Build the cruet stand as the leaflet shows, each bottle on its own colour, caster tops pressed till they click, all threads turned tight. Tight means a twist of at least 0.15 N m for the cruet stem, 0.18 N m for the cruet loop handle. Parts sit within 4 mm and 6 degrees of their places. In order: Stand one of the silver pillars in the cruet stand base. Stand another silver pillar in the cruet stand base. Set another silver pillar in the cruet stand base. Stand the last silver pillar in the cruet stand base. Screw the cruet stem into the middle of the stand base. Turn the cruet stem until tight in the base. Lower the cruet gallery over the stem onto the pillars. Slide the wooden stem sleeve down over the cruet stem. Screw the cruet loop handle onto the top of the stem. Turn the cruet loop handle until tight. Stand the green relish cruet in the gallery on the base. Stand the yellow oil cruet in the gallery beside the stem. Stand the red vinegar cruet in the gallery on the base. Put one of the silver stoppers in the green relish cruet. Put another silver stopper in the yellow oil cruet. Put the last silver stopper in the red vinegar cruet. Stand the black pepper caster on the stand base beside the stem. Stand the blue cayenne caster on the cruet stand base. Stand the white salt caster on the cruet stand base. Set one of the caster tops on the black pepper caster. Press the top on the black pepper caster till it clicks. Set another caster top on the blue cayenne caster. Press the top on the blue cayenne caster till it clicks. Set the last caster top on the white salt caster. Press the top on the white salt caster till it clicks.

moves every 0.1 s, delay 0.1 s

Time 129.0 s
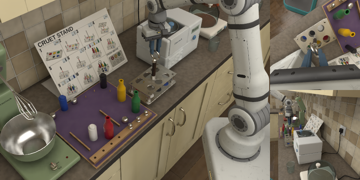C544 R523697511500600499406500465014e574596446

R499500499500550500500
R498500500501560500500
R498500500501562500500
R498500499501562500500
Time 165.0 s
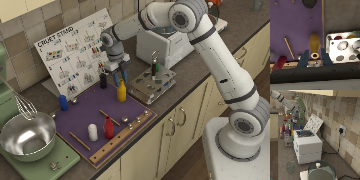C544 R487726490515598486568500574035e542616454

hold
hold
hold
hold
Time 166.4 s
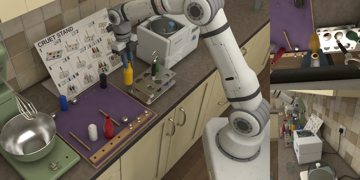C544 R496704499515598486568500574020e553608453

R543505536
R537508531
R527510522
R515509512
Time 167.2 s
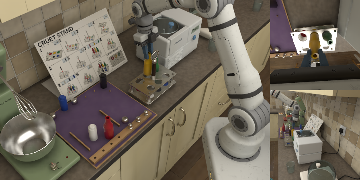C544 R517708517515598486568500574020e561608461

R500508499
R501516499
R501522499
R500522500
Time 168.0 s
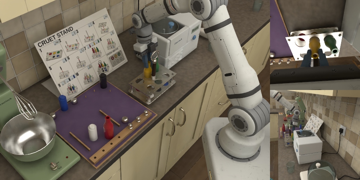C544 R517722516515598486568500574020e558612465

hold
R500501500
hold
hold
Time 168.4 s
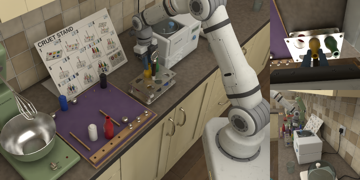C544 R517724516515598486568500574020e557612466

R500500500500500500515
hold
hold
hold
hold
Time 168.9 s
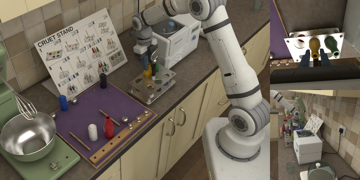C544 R517724516515598486568500574033e557613465

hold
R500498500
R500488500
R498478498
R487476488501500501500
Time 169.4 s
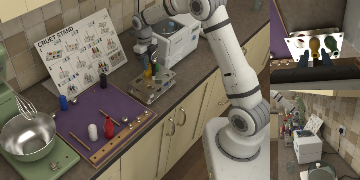C544 R517722516515598486568500574035e557612465

R474481476
R467490465502500502500
R467497458502500503500
R470500450503500503500
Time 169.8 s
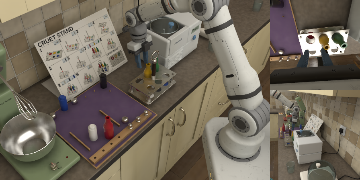C544 R508714508514598488568500574035e556608458

R472500445503500503500
R473500442503500504500
R475500442503499505500
R476500442503499504500
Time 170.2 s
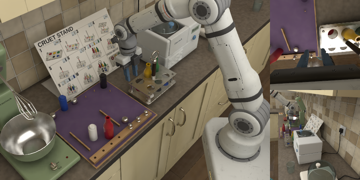C544 R496714485509599493568499574035e555604445

R475500442503500504500
R474501442502500504500
R474500443502500504500
R475501445502500503500
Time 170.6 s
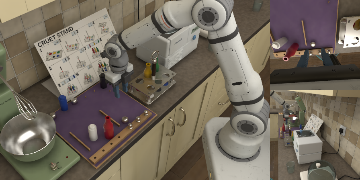C544 R486715460503600497567500574035e554601433

R476502450502500503500
R481505462
R487508475
R494506489
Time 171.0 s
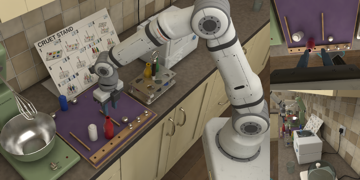C544 R477716440500600500567500574035e550601424

R498502497
R500500500500500501500
hold
hold
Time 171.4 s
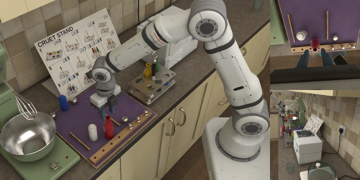C544 R475717437499600500567500574035e548602423

R500505500
R501512500499500500500
R500516500
R500517500
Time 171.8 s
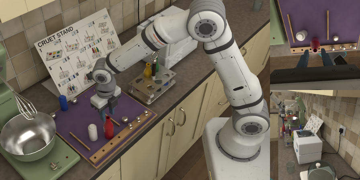C544 R475720437499600500567501574035e547603424

R500514500
R501510500
R500505500
hold
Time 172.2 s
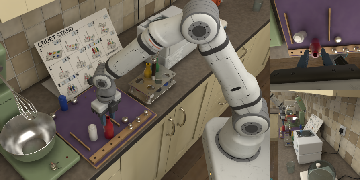C544 R475726437499600499567501574035e544605424

hold
hold
R500500500500500500479
hold
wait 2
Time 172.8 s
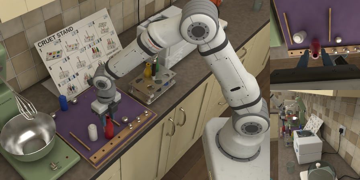C544 R475726437499600499567501574031e544605424

hold
hold
R502495503
R503488507500499500493
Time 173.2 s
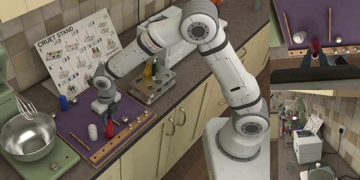C544 R475726437499600499567501574020e544605424

R508482517500498500500
R515481531500497500500
R521482543500495500500
R525483551500493499500
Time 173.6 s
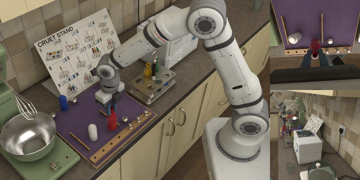C544 R479719446499600499564501576020e549602427

R526484554500492499500
R526485555501491500500
R526485555501491500500
R527485554501490499500
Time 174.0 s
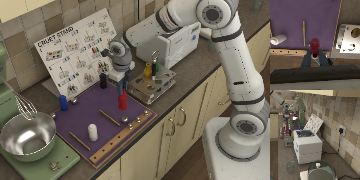C544 R490713469499600499555501584020e557599434

R526485554500491499500
R525484555500491500500
R525487553500492500500
R524492549501494500500
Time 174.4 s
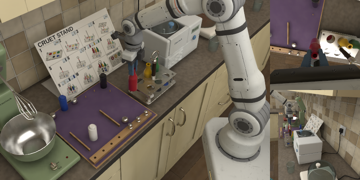C544 R500707492499600499543501590020e562599442

R518500539501496500500
R511509525
R505511512500499499500
R502507503
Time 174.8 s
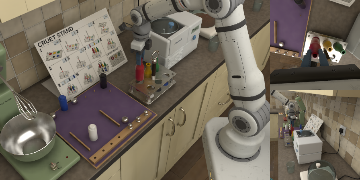C544 R507708506500600499539501592020e564601449

hold
hold
R500499500
R500504500500500501500
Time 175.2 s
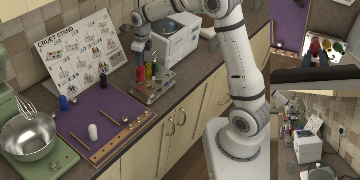C544 R507709506500600499538501592020e563601450

R501511500
R501518499500500501500
R500522499
R500523500
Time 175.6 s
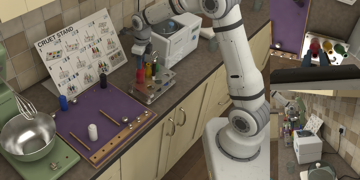C544 R508714506499600499538501592020e562602452

R500522500
R500518500
R500512500
R500506500
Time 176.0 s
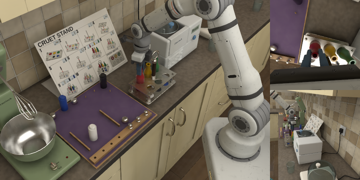C544 R508723506499600499538501592020e559605455

hold
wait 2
R500500500500500500512
hold
hold
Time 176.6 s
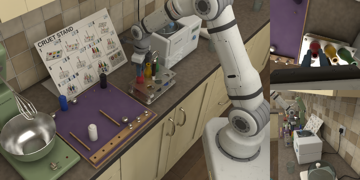C544 R508724506499600499538501592020e559606455

hold
hold
hold
R501494500
R501483500
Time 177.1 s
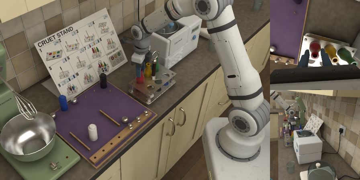C544 R508724506499600499538501592032e559606455

R502476492500501500500
R503477478499504498500
R506490462498507496500
R507508451497510494500
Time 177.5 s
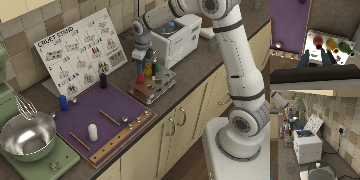C544 R509716500501600499542501591032e562602451

R508521445496513493500
R508525443495514492500
R509526446495514493500
R508528452496512494500
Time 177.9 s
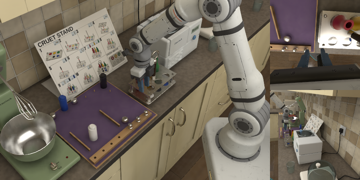C544 R512724477510599492558501582032e561600444

R506528464496509496500
R503526478497505497500
R502519490498503499500
R501509496
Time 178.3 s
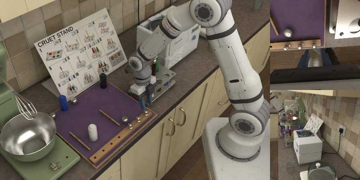C544 R514735464515598487567500574032e554603442

hold
hold
hold
R500506501
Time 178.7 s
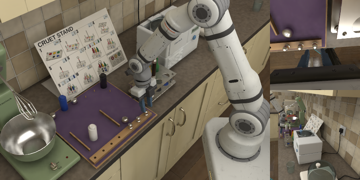C544 R515737464514598486567501574032e553604443

R500512501500500499500
R500516500
R499516500
R500513500
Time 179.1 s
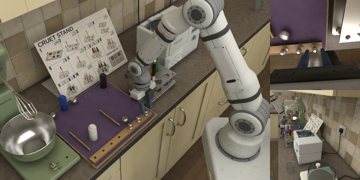C544 R514742464515598486567500574032e550606445

R500510500
R500506500
hold
hold
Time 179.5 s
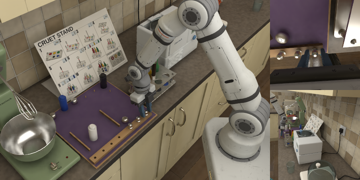C544 R514746464515598486567500574032e547608446

hold
R500499500500500500477
hold
hold
hold
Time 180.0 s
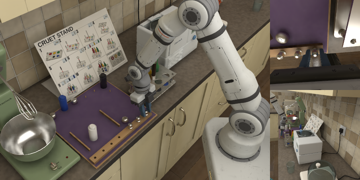C544 R514745464515598486567500574022e547608446

hold
hold
R500494500500500500493
R500484500
R499471504
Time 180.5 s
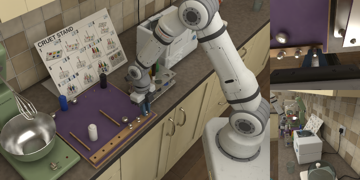C544 R514745464515598486567500574016e548608446

R496460510
R492454520
R490455529
R489460538
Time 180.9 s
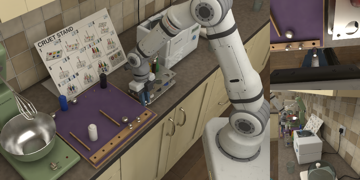C544 R513729468515598486567500574016e556602442

R488465546
R489470553
R492476559
R496483561
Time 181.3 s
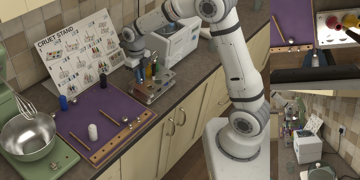C544 R508714486515598486567501574016e558602447

R501488559
R511491552
R526493544
R538495536
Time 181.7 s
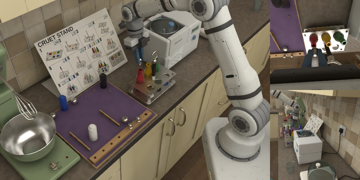C544 R508708511515598485567501574016e557608459

R544498531
R537504525
R523513518
R510514510
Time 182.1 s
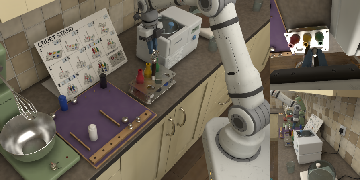C544 R524707525514598486567501574016e564608464

R502508504
hold
R500500499
hold
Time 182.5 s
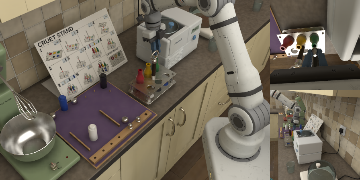C544 R527711527515598486567500574016e564610467

R500502499
R500507499
R500511499
R500512500
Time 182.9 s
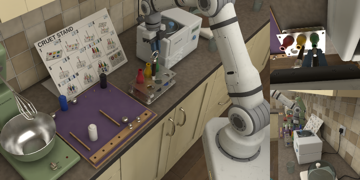C544 R527712527515598486567500574016e564610467

R500510500
R500507500
R500505500
hold
